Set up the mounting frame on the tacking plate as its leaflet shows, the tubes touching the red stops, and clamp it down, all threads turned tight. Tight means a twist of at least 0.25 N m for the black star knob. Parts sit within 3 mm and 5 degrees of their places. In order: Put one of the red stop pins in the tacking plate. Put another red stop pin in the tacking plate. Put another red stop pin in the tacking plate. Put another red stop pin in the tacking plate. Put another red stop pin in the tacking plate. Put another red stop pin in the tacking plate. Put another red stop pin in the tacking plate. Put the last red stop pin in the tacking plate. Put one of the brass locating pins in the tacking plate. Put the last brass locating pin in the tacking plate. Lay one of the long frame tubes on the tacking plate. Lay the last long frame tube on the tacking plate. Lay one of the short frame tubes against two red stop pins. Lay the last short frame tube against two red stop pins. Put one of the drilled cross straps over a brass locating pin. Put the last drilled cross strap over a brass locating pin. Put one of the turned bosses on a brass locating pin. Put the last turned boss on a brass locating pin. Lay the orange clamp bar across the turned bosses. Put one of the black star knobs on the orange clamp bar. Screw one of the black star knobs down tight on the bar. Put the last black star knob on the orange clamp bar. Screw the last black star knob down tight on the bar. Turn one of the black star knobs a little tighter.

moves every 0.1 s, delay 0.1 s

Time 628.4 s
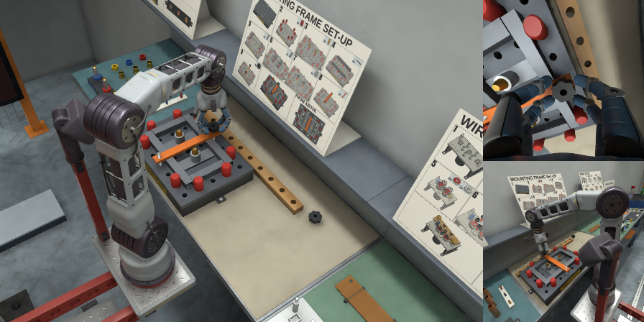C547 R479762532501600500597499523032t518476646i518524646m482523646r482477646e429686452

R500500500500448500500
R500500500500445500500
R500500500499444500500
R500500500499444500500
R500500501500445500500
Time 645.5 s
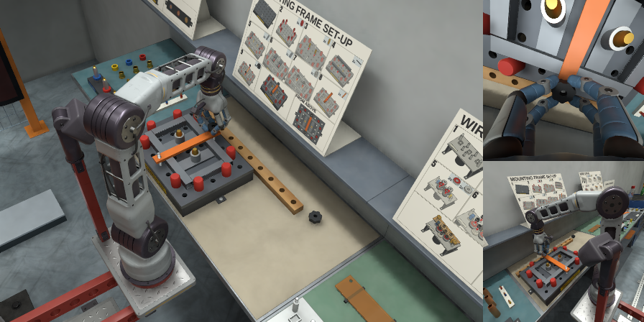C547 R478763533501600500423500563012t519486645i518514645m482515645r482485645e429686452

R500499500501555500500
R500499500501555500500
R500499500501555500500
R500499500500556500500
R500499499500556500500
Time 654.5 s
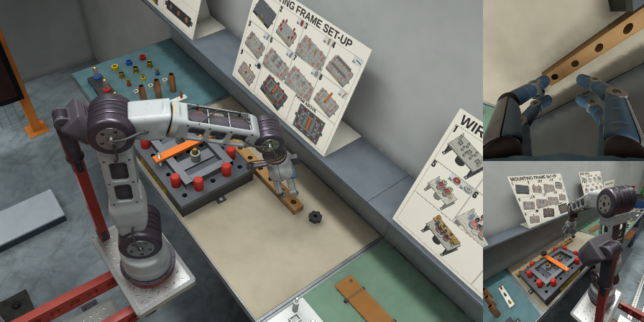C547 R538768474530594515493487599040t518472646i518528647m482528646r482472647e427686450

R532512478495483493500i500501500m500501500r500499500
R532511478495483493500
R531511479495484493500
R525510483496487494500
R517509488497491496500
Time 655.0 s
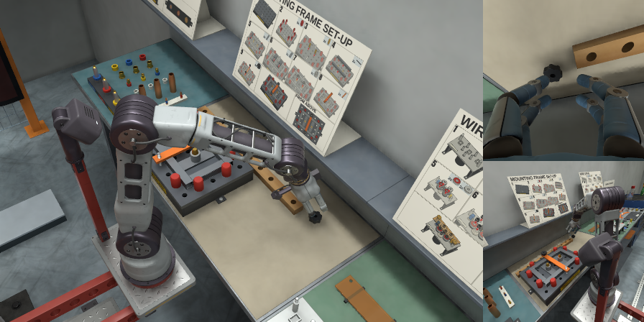C547 R555774463536592517462497593042t518471646i518529647m482529646r482471647e441687450

R509506493498495497500
hold
hold
R500500500
R500501500
R500507500
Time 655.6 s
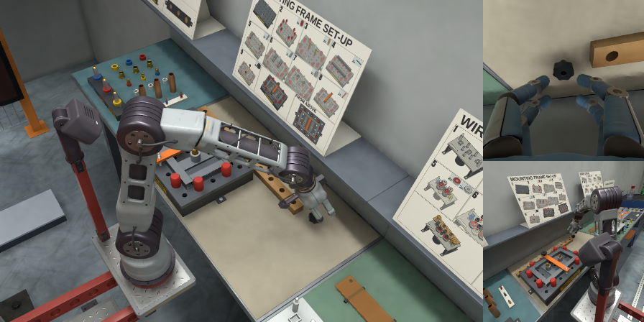C547 R559776460538591518457501590042t518471646i518529647m482529646r482471647e445687450

R500515501
R500518501
R500516500
R500510500
hold
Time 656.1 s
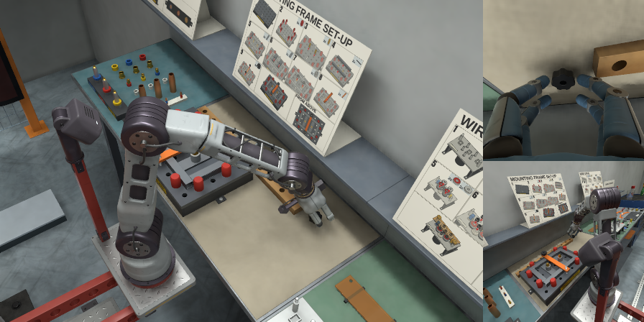C547 R559783460538591518457501590042t518471646i518529647m482529646r482471647e448688450

hold
Rt500501500i500499500m500499500r500501500
Rt500504500i500495500m500496500r500505500
Rt500508500i500492500m500493500r500508500
Rt500510500i500489500m500490500r500510500
Ri500494500m500490500r500507500
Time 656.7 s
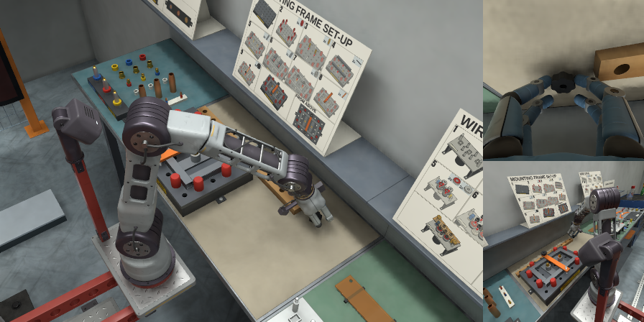C547 R559784461538591518457501590032t518476647i518524647m482524646r482477647e448688450

Rt500499499i500500499m500495500r500505500
Rt500498499m500496500r500504500
Rt500511496i500484495m500491496r500511496
Rt500522493i500472489m500478490r500523489
Rt500529488i500462482m500470483r500531482
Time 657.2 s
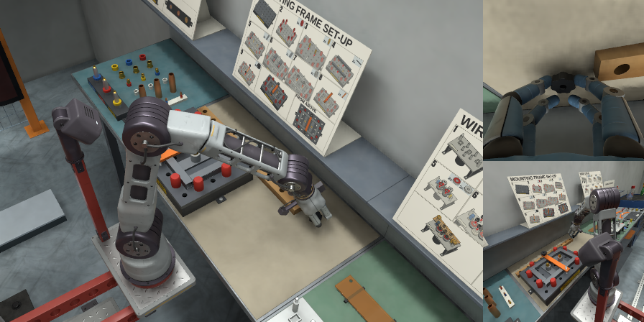C547 R559784461538591518457501590030t518477646i518523647m482512644r482488645e448688450

Rm500478487r500522487
Ri500462482m500480489r500519489
hold
Rm500481489
hold
R500499500
R499490500
R497478501
R487468505
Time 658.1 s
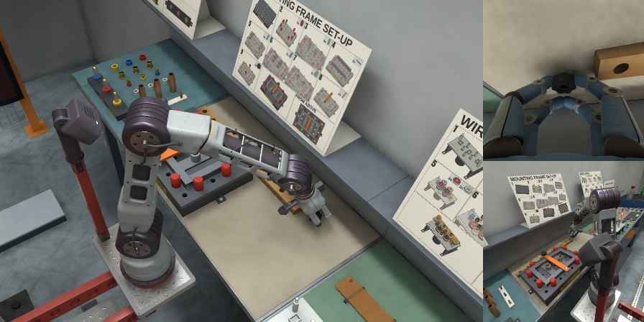C547 R559782461538591518457501590028t518479646i518523647m482505641r482495641e447688450

R476464510
R462470515
R453482518
R448489520
R447492520
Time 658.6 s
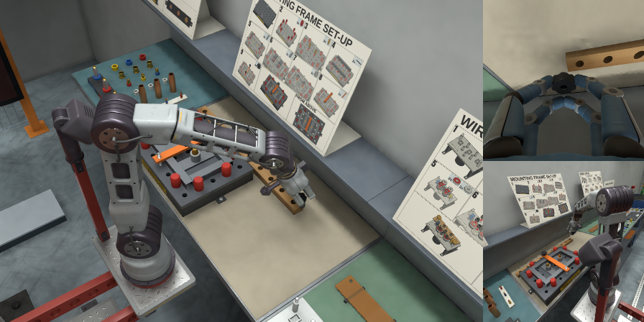C547 R543767466538591517457501590028t518479646i518523647m482505641r482495641e428686450

R446492520
R447492520
R447492520
R447492520
R447492521
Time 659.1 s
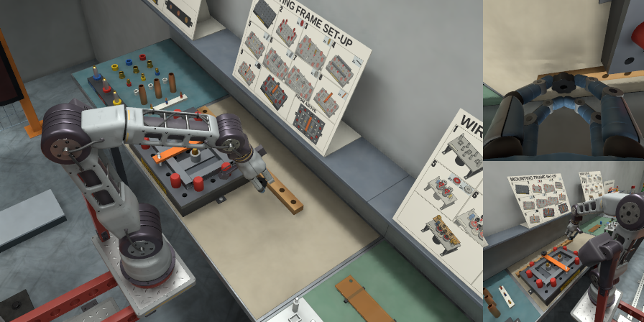C547 R515763477539591517457501590028t518479646i518523647m482505641r482495641e400690443

R447492521501499502500
R448492521
R449492520
R453492519500500501500
R457493517
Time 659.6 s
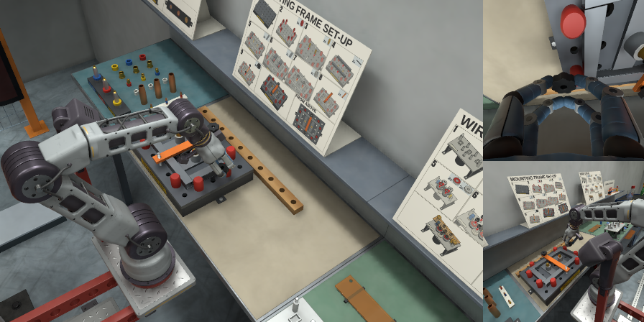C547 R487759487538591518456500590028t518479646i518523647m482505641r482495641e386699420

R459494517
R461494516
R463493515
R464493515
R463494516
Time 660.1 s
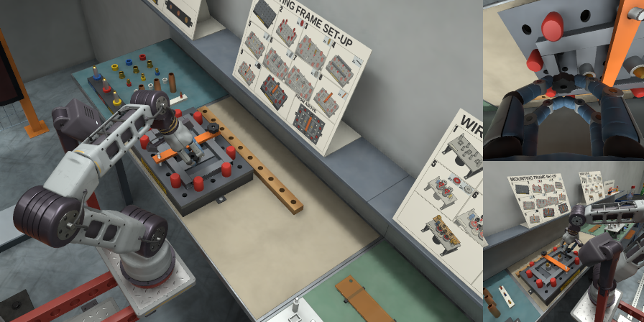C547 R465755495538591518457500590028t518479646i518523647m482505641r482495641e404703396

R462494516
R462494516
R463496516
R469500514
R480507509
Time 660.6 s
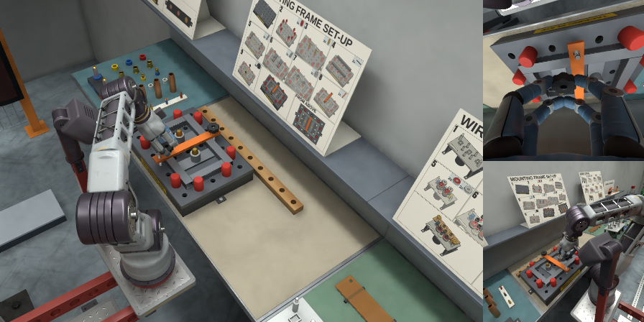C547 R445752502537591518457500590028t518479646i518523647m482505641r482495641e434700397

R490510504
R496507502
R499502501
hold
hold
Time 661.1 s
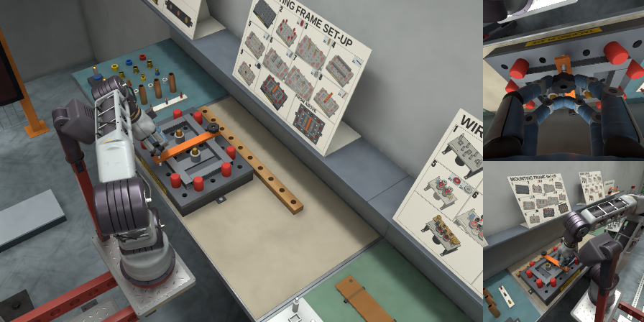C547 R439755504537591518456500590028t518479646i518523647m482505641r482495641e439699401

R499503500501500499500
R498506500501500497500
R499508500
R500508500
R500509500
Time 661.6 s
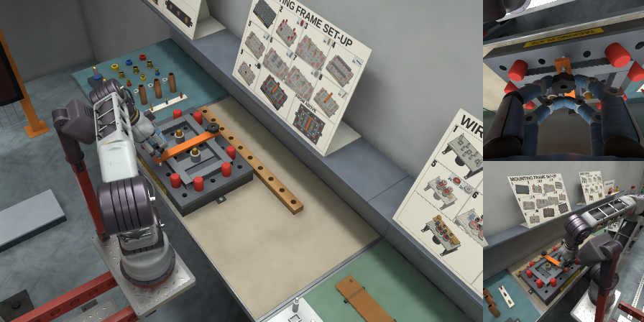C547 R439757504539590519456500590028t518479646i518523647m482505641r482495641e442699401

R500509500
R500505500
hold
hold
Rt500514495i500479493m500490495r500510495
Rt501500500i500499500m500499500r500501500
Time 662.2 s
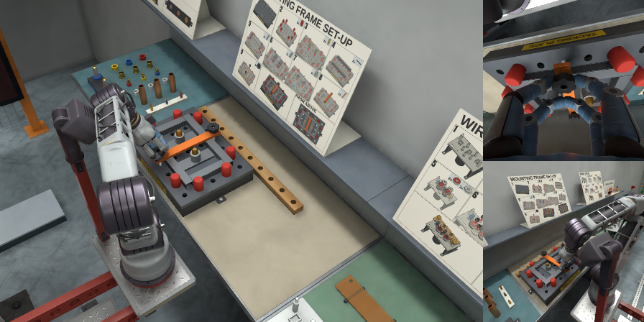C547 R439760504539590519456500590029t518479646i518523647m482506642r482495642e441698401

Rt500499500i500501500m500501500r500499500
hold
Rt500499500
R500501500i500500499m500501500r500499500
Rt500495500i500504500m500505501r500495501
Rt500491500i500508500m500516503r500484503
Rt500493500i500508500m500518504r500481504
Rt500497500i500503500m500516503r500484503
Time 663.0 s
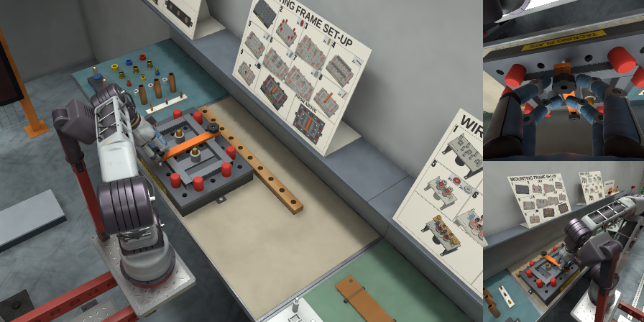C547 R439761504539590519456500590041t518472647i518529647m482513643r482488643e441699401

Rt500501500i500499500r500490502
Ri500497500m500505501
R500496500
R500489500
R500486500499498501500t500501500i500499500
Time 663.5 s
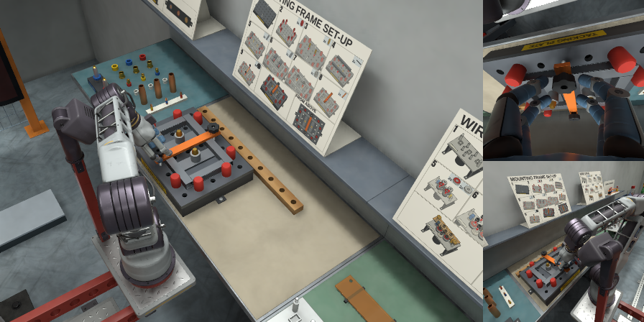C547 R439760504539590519456500590045t518470647i518531647m482529647r482471647e441699401

R499490500496495504500i500499500
R499495500494491506500t500501500i500498500m500498500r500502500
R500498500492489507500t500505499i500493498m500492498r500507498
R500498500491488508500t500501500i500499500m500498500r500501500
R500498500492487509500t500503499i500497499m500497499r500503499
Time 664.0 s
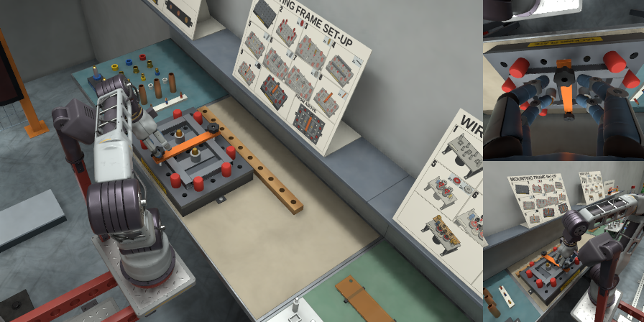C547 R439756504530594515446503584040t518472646i518528646m482527646r482473646e435698401

R500499500492487509500t500506498i500492498m500492498r500508498
R499499500493487509500t500500501i500500501m500499500r500500501
R499499500493486509500t500504500i500493499m500493499r500506499
R500499500494486509500t500498501i500502501m500503501r500497501
R500500500495488509500t500501500i500499500m500500501r500501500
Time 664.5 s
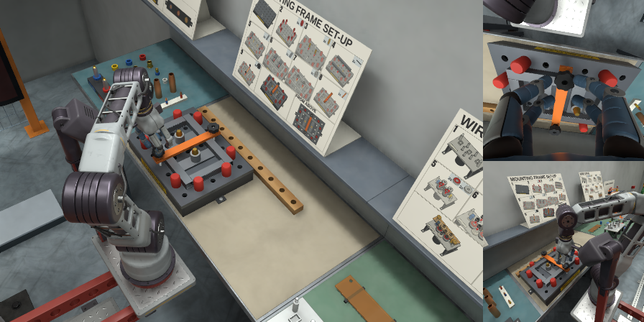C547 R438755504512599507427504568031t518476646i518523646m482521645r482478646e424696405

R500502500495491507500i500502501m500504501r500497501
R500502500497494505500
R500501500499497502500r500499501
hold
hold
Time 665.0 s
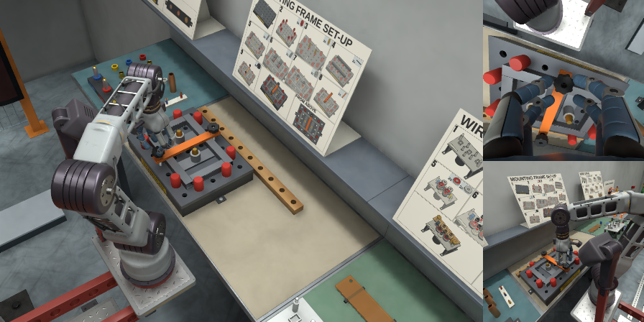C547 R438756504500600501417500556031t518476646i518523646m482523646r482476646e419694410

R499504501
R499507501
R500511500
R500512500
R500511500
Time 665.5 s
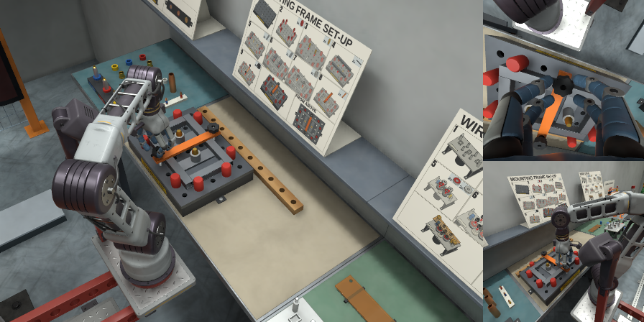C547 R437758504501600501417500556031t518477646i518523646m482524646r482477647e420694410

R500507500
R500504500
R500501500
hold
hold
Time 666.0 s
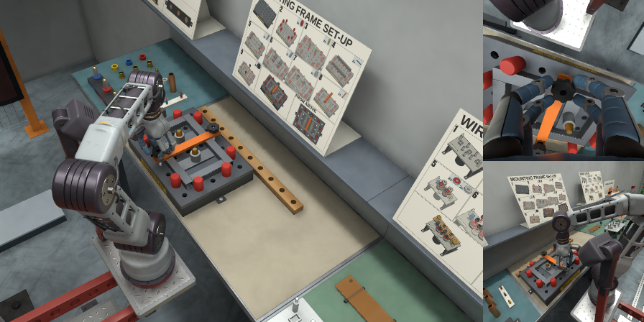C547 R437762504501600501417500556031t518477646i518523646m482524646r482477647e420694410

R500500500499478500500
R500500500499456500500
R500500500500447500500
R500500500500446500500
R500500500500446500500
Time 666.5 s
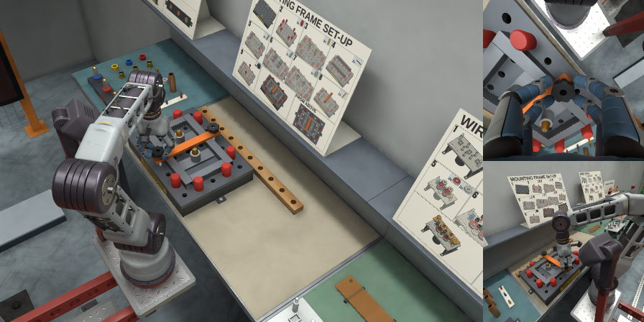C547 R437762504500600501400500499031t518477646i518523646m482524646r482477647e420694410

R500500500500446500500t500501500i500499500m500499500r500502500
R500500500500446500500t500504500i500496500m500496500r500506500
R500500500499450500500
R500500500499468500500t500504500i500496500m500496500r500506499
R500500500500488500500t500504500i500496500m500496500r500505499
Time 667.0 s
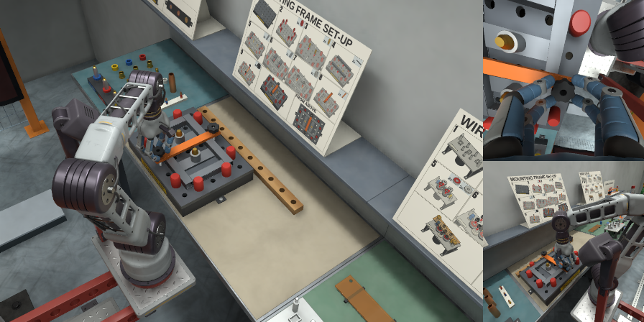C547 R437762504500600500441500419024t518480646i518520646m482520646r482481647e420694410

Rt500504500i500496500m500496500r500503500
R500500500500504500500t500504500i500496500m500496500r500499500
R500500500500523500500t500503499i500494498m500495498r500507498
R500500500500543500500t500508497i500487495m500488495r500515494
R500500500501553500500t500508496m500488495
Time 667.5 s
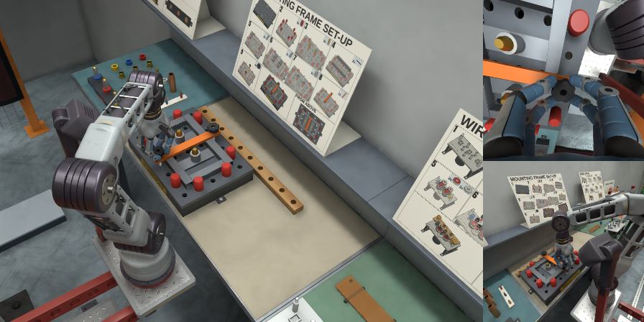C547 R437762504500600500428500431017t518483647i518516646m482517646r482484646e420694410

R500500500500555500500t500509496i500488495m500488495
R500500500500555500500t500510496i500486494m500486495r500515494
R500500500500555500500t500511496i500484494m500484494r500517493
R500499500501555500500t500511495i500483493m500484493r500518492
R500499500500555500500
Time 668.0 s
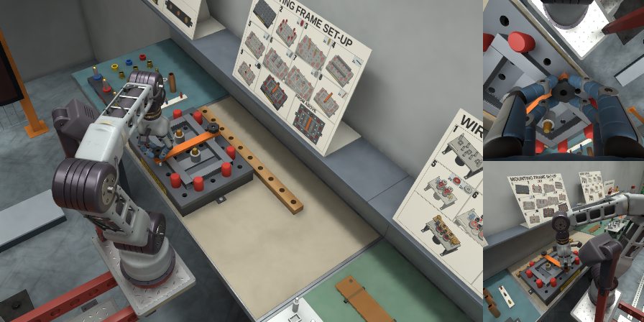C547 R437762504500600500403500523014t519485646i518515646m482515645r482486646e420694410

R500500500500555500500i500484493
R500499500500556500500
R500499500500556500500
R500499500500555500500
R500499500500555499500
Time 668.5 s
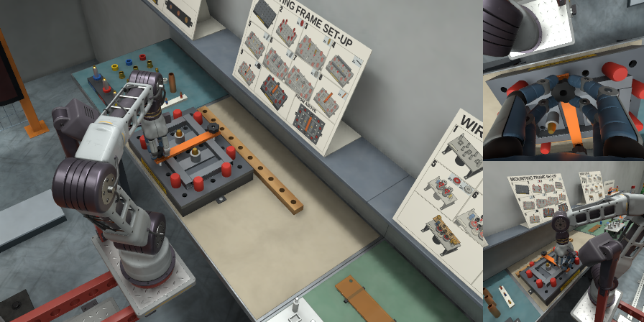C547 R437762504500600500468500595013t519485645i518515645m482515645r482486646e420694411

R500499500501555499500
R500499500501555500500
R500499500501555500500
R500499500500556500500
R500499500500556500500
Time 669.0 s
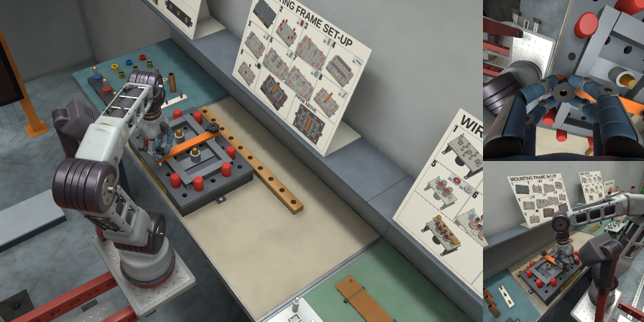C547 R437762504501600500563499578013t519486645i518514645m482515645r482486646e420694410

R500499500500555500500
R500499500500555500500
R500499500501555500500
R500499500501555499500
R500499500500555499500
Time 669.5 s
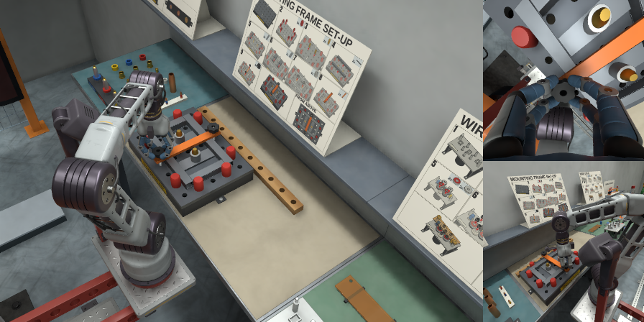C547 R437762504500600500599500488013t519486645i518514645m482515645r482486646e420694411

R500499500500555500500
R500499500500556500500
R500499500500556500500
R500499500500555500500t499505498i500490496m500490496r500511495
R500499500501551499500t499497500i500500499m500500499r500500499
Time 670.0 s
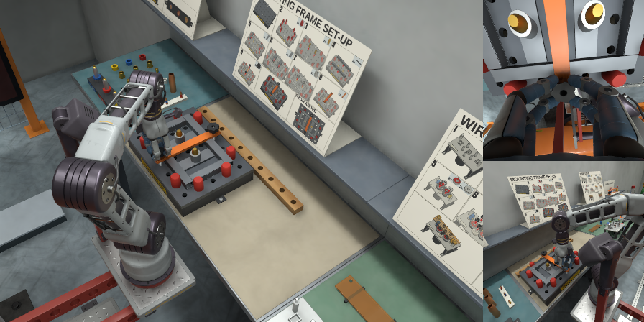C547 R437762504500600500542500409013t519486645i518515645m482515645r482486646e420693411

R500499500500533499500t499492501i500508501m500507501r500492501
R500499500500513500500t499492501i500509501m500508501r500491501
Rt500493501i500509501m500508501r500491501
Rt500497501i500504501m500504501r500495501
R500500500500496500500i500501500m500501500r500499500
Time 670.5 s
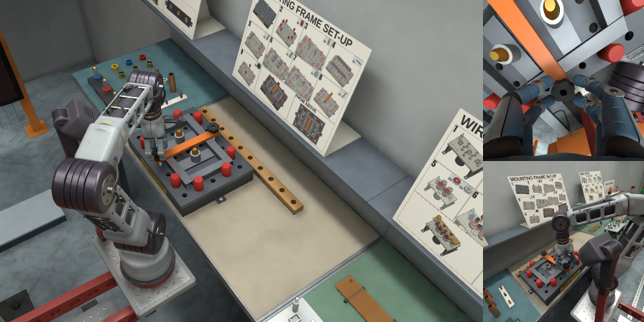C547 R437762504500600500504500400032t518476646i518524646m482523646r482476647e420694410

R500500500500477500500t500501500
R500500500500457500500
R500501500500447500500
R500501500499445500500
R500500500499445500500
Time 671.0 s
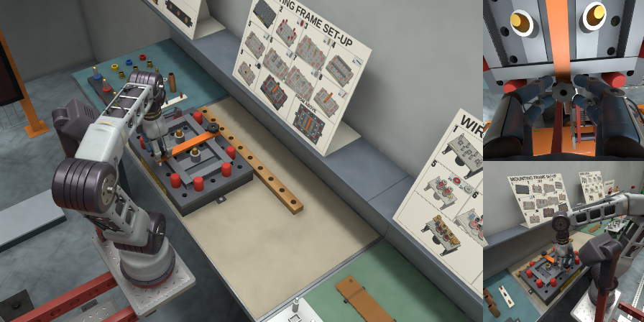C547 R437762504500600500561500421031t518476647i518524646m482524646r482476647e420694410

R500500500500445500500
R500500500500445500500
R500500500500445500500
R500500500500444500500
R500500500499444500500
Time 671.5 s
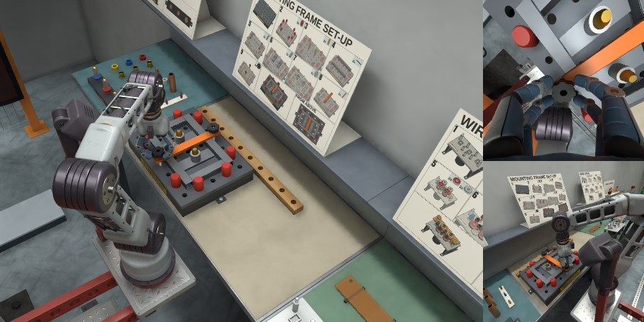C547 R437762504501600500600499510031t518477647i518524646m482524646r482476647e420694410

R500500500499445500500
R500500500499445501500
R500500500500445501500
R500500500500445500500
R500500500500445500500
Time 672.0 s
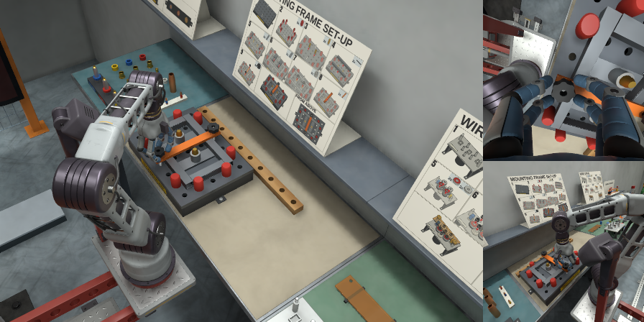C547 R437762504500600500544500590031t518477647i518524646m482524646r482476647e420694411

R500500500500445500500
R500500500499445500500
R500500500499445500500
R500500500500445500500
R500500500500445500500
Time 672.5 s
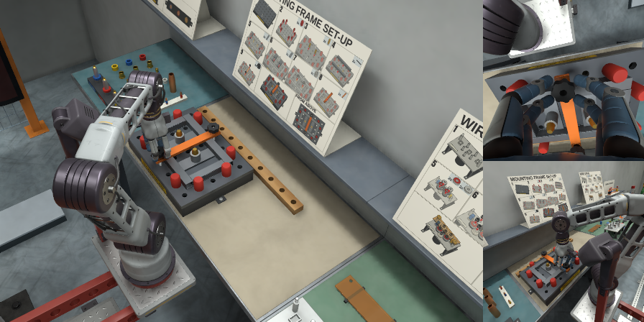C547 R437762504501600500448500585031t518477647i518524646m482524646r482476647e420694410

R500500500500445500500
R500500500499444500500
R500500500499444500500
R500500501500445500500
R500500500500445500500
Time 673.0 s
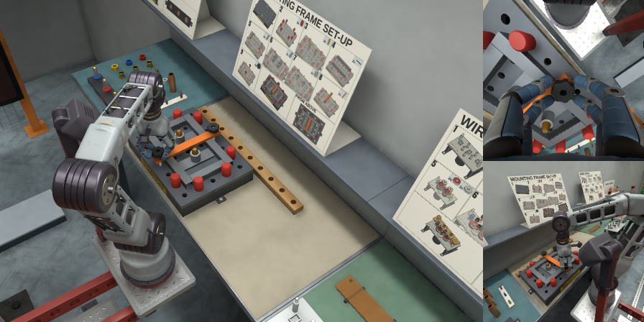C547 R437762504501600500400501501031t518477647i518524646m482524646r482476647e420694410

R500500500500445500500t500501500i500499500m500499500r500502500
R500500500499445500500t500505500i500495500m500496500r500505500
R500500500499449500500
R500500500500467500500t500505500i500495500m500496500r500505500
Rt500505500i500495500m500496500r500505500
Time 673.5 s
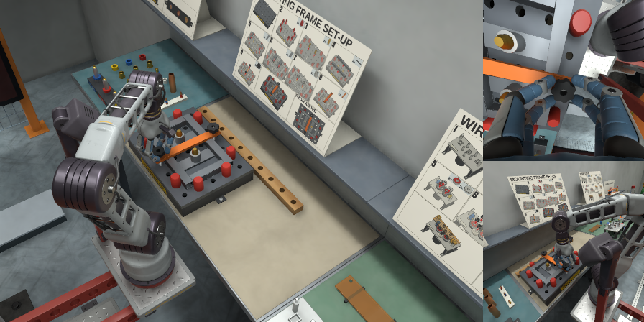C547 R437762504500600500441500419023t518481646i518520646m482520646r482480647e420694411

R500500500500498500500i500495500m500496500r500505500
R500500500500504500500t500499500m500496500
R500500500500523500500t500504498i500495498m500496498r500505498
R500501500500543500500t500509496i500488495m500489496r500512495
R500501500500553500500t500511496i500487495m500488495r500513495
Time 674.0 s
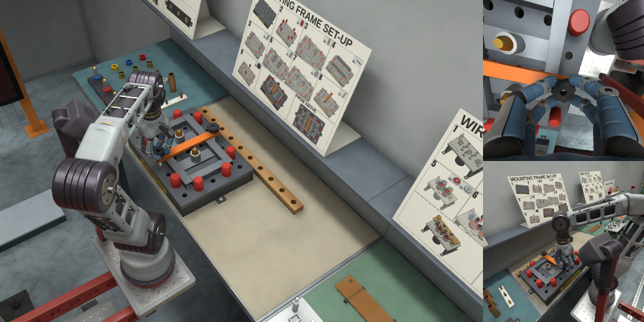C547 R437762504500600500428500430017t518483646i518516646m482517646r482484647e420694410

R500500500501555500500i500487495m500488496r500513495
R500500500501555500500t500511496i500485494m500486495r500515494
R500500500500555500500t500512496i500483493m500484494r500516493
R500499500500555500500t500512495i500482492m500484493r500517492
R500499500500556500500
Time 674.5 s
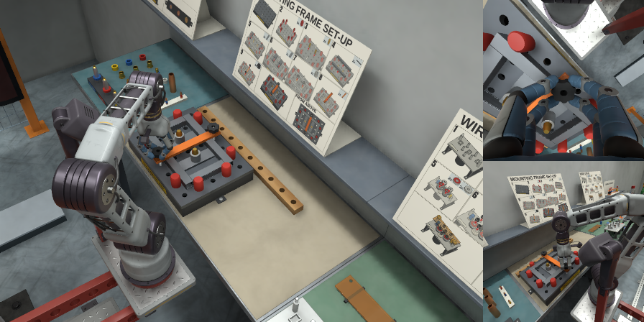C547 R438762504500600500403500523014t519485646i518515646m482515646r482486646e420694410

R500500500500556500500
R500499500500555500500
R500499500501555500500
R499499500501555499500
R500499500500555500500
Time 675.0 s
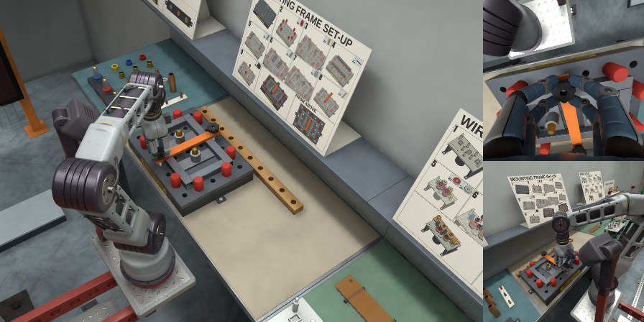C547 R437763504500600500468500595013t519486646i518515646m482515645r482486646e420694410

R500499500500556500500
R500499500500556500500
R500499500501555499500
R500499500501555499500
R500499500500555500500
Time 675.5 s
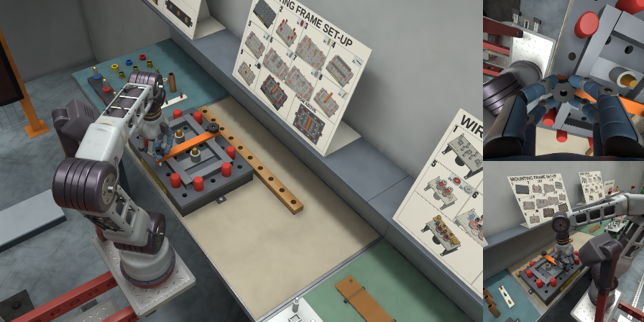C547 R437763504501600500563499578013t519486646i518515646m482515645r482486646e420694411

R500499500500556500500
R500499500500556500500
R500499500501555499500
R500499500500555499500
R500499500500555500500
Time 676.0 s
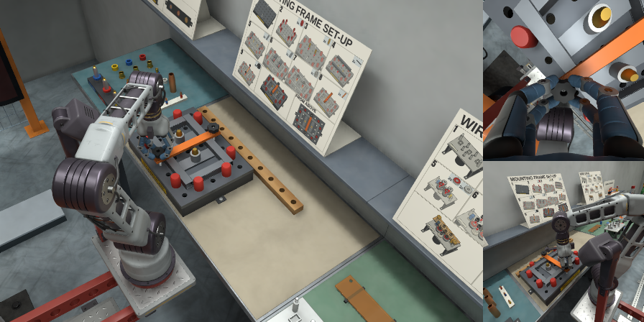C547 R437763504501600500599499488013t519486646i518515646m482515645r482486646e420694411

R500499500500555500500
R500499500500556500500
R500499500500556500500t499509497i500487495m500488496r500513495
R500499500500555499500t500503499i500495499m500496499r500504499
R500499500500551499500t500499500i500501500m500501500r500499500
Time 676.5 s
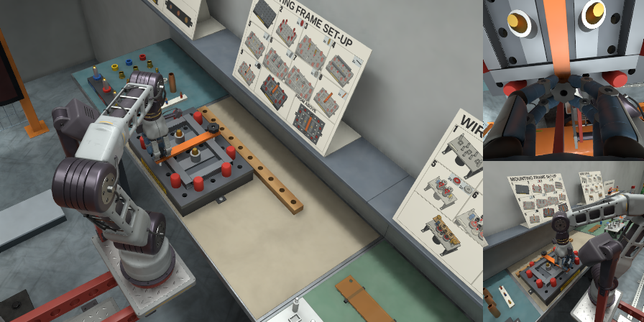C547 R437763504500600500542500409014t519485646i518515646m482515646r482486646e420693411

R500499500500533500500
R500500500500513500500t500500499
Rt500500499i500501499m500500499r500499499
Rt500498500i500503500m500502500r500497500
Rt500494500i500506500m500506500r500493500
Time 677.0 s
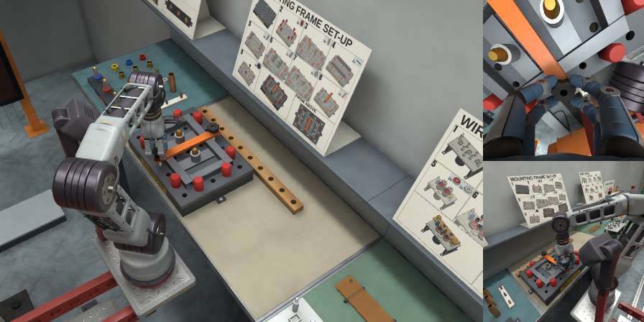C547 R437763504500600500504500400018t519483646i518517646m482517646r482483646e420694411

Rt499492500i500507500m500508500r500492500
Rt499495501i500504501m500505501r500495501
R500500500500488500500m500502501
R500500500500466500500
R500500500500451500500t500501500m500499500
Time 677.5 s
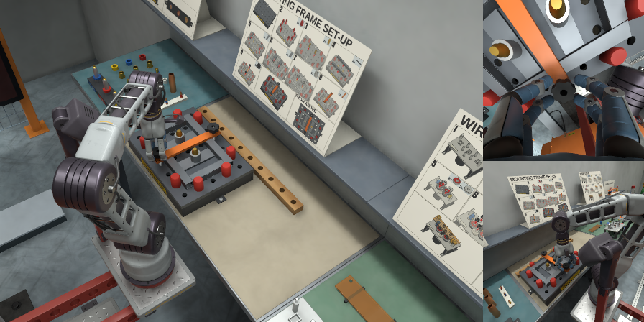C547 R437763504500600500517500401032t518476647i518524647m482524647r482476647e420694411

R500500500500446500500
R500500500500445500500
R500500500499444500500
R500500500499445500500
R500500500500445501500
